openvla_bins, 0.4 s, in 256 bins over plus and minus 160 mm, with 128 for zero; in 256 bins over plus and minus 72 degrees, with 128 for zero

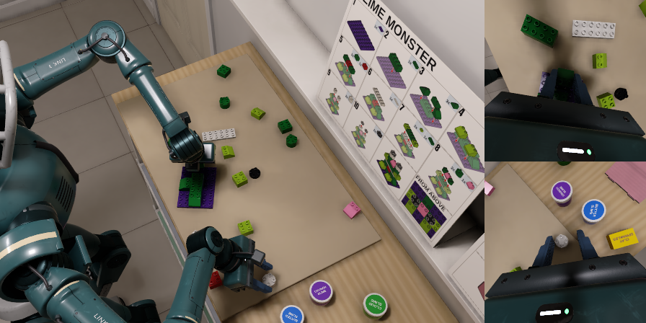R 55 267 1219, 63 47 62, -6 83 -56, 44. L -120 -7 1436, 5 16 99, 100 2 -6, 30. Base. Camera 1242, -4 -56 -83

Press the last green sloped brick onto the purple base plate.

128 128 128 128 128 128 103 128 130 130 128 128 128 43 128 128 128
